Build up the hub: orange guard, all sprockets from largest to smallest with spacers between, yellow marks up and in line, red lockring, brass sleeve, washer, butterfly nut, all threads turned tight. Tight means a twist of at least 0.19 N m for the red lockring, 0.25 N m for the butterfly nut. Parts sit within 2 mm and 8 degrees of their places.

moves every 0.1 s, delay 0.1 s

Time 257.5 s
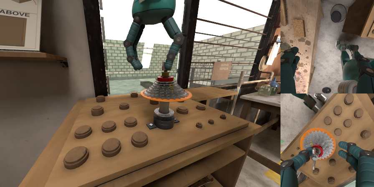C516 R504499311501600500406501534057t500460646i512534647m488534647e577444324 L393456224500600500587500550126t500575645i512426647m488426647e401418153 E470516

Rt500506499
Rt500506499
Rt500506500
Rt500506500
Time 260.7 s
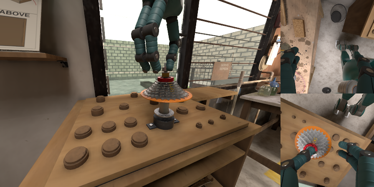C516 R508499301500600500433500426055t500462646i512534647m488534647e578446324 L393456224500600500587500550126t500575645i512426647m488426647e400418153 E470516

R493500510500486501500
R496500512500486500500
R500500513500487500500
R504500513500487500500t500499501e509500497
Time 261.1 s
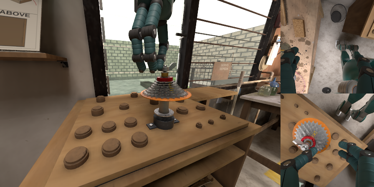C516 R505499304500600500451500413048t500469645i512534647m488534647e576447325 L393456224500600500587500550126t500575645i512426647m488426647e400418153 E470516

R509500513501486500500t500497501e513500495
R512500513501486500500t500495501e516501494
R515501510500486500500t500494501e518500492
R517501508500487500500t500493501
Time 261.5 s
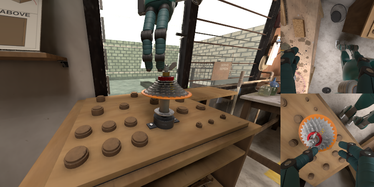C516 R508499309500600500470500405047t500470645i512534647m488534647e581447323 L393456224500600500587500550126t500575645i512426647m488426647e400418154 E470516

R519501504500487500500t500493501
R519501500500487500500t500494501
R519500496500487500500t500495500
R517500493500487500500t500497500
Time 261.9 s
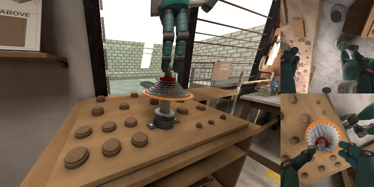C516 R515499310500600500490500401053t500464646i512534647m488534647e589447319 L393456224500600500587500550126t500575645i512426647m488426647e401418153 E470516

R515500490500487499500
R511500488500487499500t500501500
R507500486500487500500t500503500
R504500486500487500500t500504500
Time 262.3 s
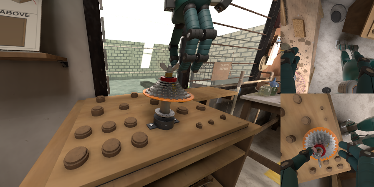C516 R521499306500600500510500400057t500460646i512534647m488534647e595447315 L393456224500600500587500550126t500575645i512426647m488426647e401418153 E470516

R501500487500486500500t500506499
R497500488499486500500t500507499
R493500491499487500500t500507499
R490500494500487500500t500507499
